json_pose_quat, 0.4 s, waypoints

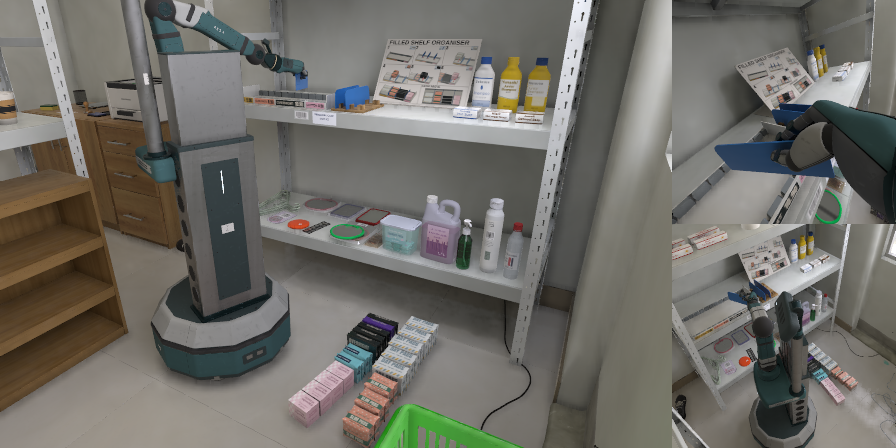R 86 -487 1076, 55 -66 -51, -76 -65 2, 0, tips 15 38 124, 23 51 126, 6 51 126. Base. Camera -1572 556 1253, 74 -54 -40, -60 -80 -1
{"arm": {"position": [0.086, -0.487, 1.076], "rotation": [0.214, 0.792, -0.359, 0.445], "gripper": 0.000, "thumb": [0.015, 0.038, 0.124], "index": [0.023, 0.051, 0.126], "middle": [0.006, 0.051, 0.126]}, "base": [0.000, 0.000, 0.000]}

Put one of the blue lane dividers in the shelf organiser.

{"arm": {"position": [0.087, -0.487, 1.076], "rotation": [0.215, 0.792, -0.359, 0.444], "thumb": [0.015, 0.049, 0.120], "index": [0.022, 0.046, 0.124], "middle": [0.006, 0.046, 0.123]}, "base": [0.090, 0.000, 0.007]}
